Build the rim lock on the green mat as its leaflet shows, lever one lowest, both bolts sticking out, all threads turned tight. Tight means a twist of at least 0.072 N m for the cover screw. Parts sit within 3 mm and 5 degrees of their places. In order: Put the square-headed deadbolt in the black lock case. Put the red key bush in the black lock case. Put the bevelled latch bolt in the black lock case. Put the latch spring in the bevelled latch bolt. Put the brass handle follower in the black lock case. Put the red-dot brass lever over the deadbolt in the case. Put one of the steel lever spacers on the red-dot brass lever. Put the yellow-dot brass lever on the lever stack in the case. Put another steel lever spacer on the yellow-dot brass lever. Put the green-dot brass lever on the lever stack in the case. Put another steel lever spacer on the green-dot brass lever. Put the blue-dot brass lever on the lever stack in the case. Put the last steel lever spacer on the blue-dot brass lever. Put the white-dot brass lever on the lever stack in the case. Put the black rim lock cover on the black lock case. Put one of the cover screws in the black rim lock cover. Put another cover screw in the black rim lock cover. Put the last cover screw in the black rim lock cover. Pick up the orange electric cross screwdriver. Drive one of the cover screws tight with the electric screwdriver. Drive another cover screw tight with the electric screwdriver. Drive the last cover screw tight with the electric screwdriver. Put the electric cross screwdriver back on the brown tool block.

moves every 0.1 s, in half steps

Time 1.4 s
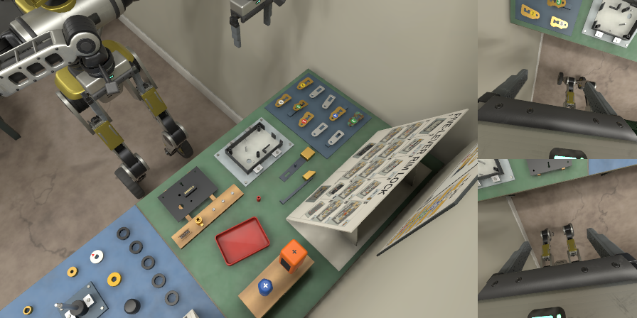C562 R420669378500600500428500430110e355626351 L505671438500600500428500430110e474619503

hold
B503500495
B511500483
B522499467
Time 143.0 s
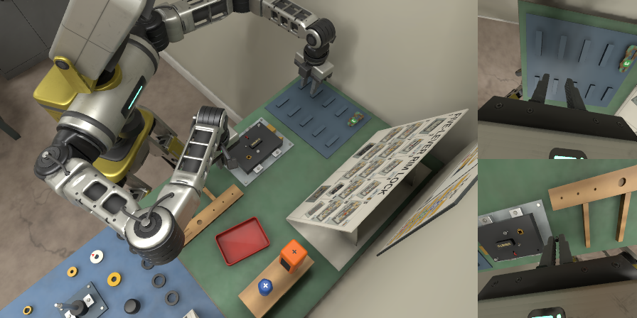C562 R481711357500600500426500433008e461646289 L549712421499600502562502421032e499662471

R524510591e547500586
R518524569
R510530535
R505528513
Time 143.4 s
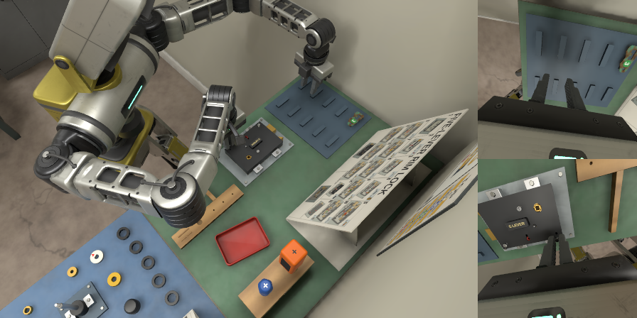C562 R485715372500600500426500433008e469648303 L549712421499600501562502421032e499662471

R502518500
hold
hold
hold
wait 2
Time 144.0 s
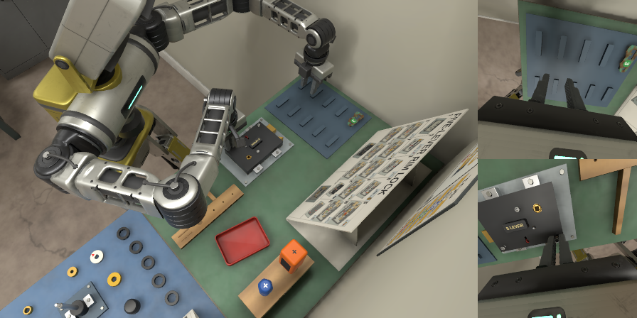C562 R485718372500600500426500433008e469649303 L549712421499600501562502421032e499662471

hold
R500502500
R498504500
R498506502
R498506502
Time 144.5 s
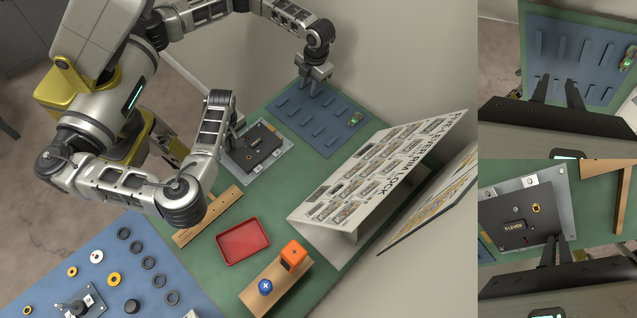C562 R485718372500600500426500433008e469649303 L549712421499600501562502421032e499662471

R500506500
R500508500
R502508500
R502508500
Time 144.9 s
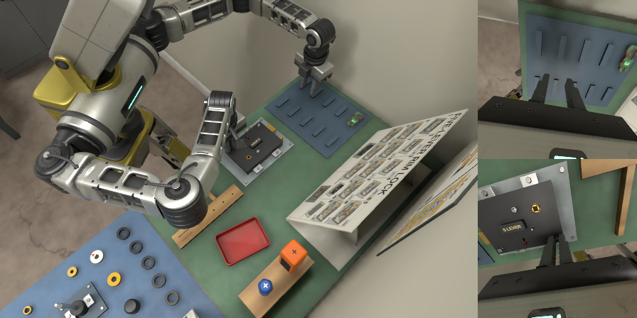C562 R485720372500600500426500433008e469650303 L549712421499600501562502421032e499662471

R500506500
R500504500
hold
hold
hold
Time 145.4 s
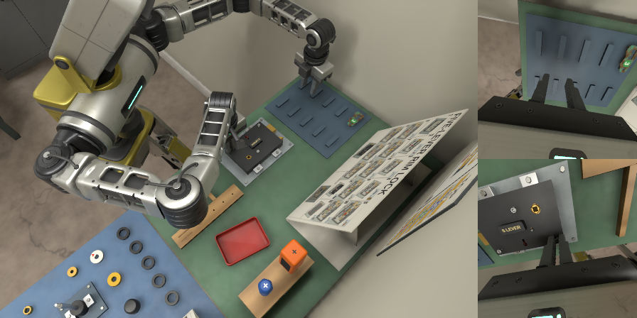C562 R485721372500600500426500433008e469651303 L549712421499600501562502421032e499662471

R500500500500500500506
hold
hold
hold
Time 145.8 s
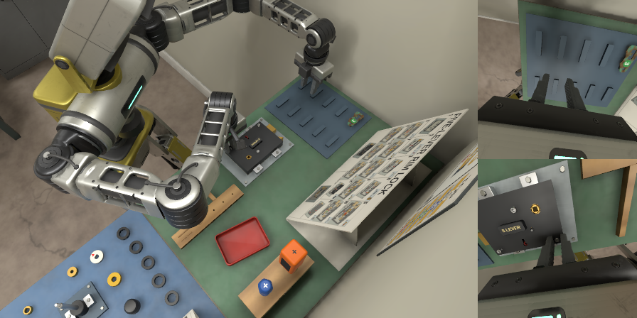C562 R485721372500600500426500433014e469651303 L549712421499600501562502421032e499662471

R500490500
R500472500
R506448483500500500508
R513426453
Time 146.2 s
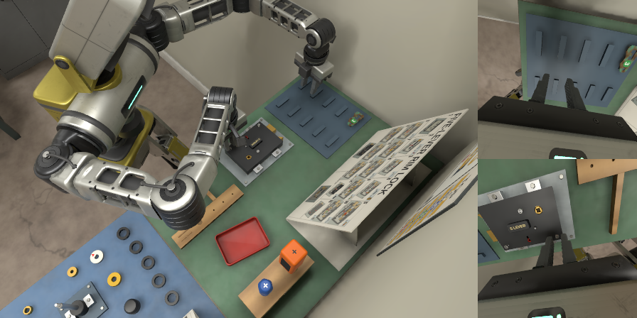C562 R486713370500600500426500433022e468648302 L549712421499600501562502421032e499662471

R520416430500500500516
R526414416
R528414413498500500510
R528414411
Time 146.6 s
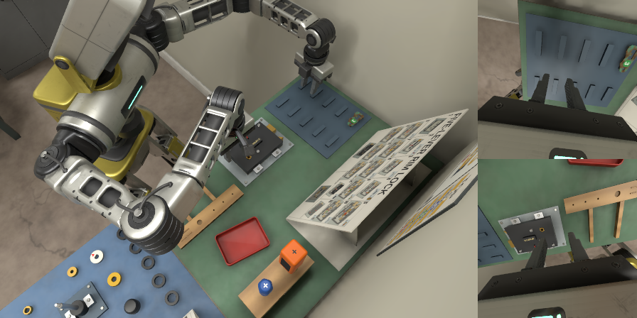C562 R492694352501600500426501433042e460640289 L549712421499600501562502421032e499662471

R528418411500500502508
R529422407
R533428403500500500507
R540438398
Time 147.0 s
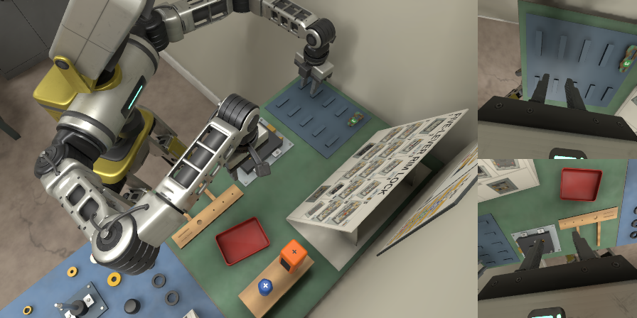C562 R499677331500600501426501433057e451636280 L549712421499600501562502421032e499662471

R544450394498500500504e476486483
R549462391
R551474389
R555486385
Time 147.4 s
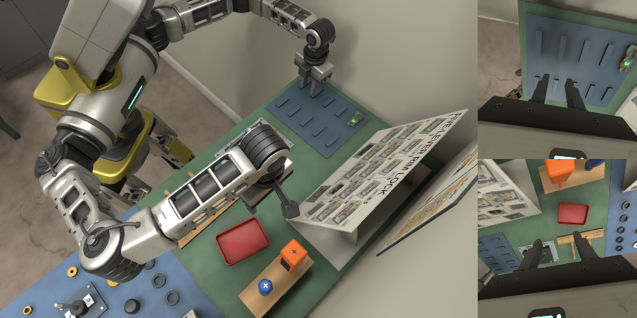C562 R510669308500600501426501433061e447634277 L549712421499600501562502421032e499662471

R557498388
R556506394
R547508409
R533506435
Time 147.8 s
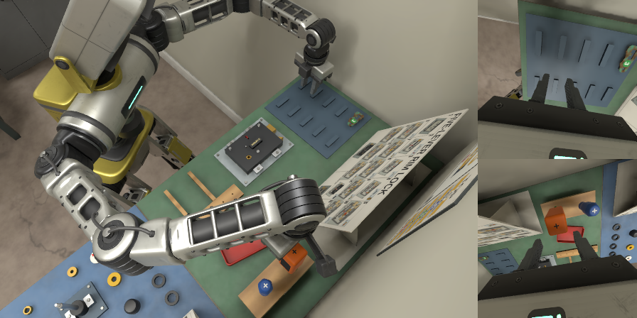C562 R520670286500600501426501433061e451636280 L549712421499600502562502421032e499662471

R520504464
R512502487
hold
hold
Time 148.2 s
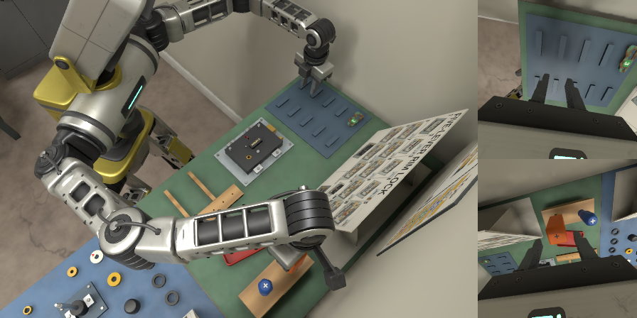C562 R522670284500600500426500433061e453636282 L549712421499600501562502421032e499662471

hold
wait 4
R502500502
hold
hold
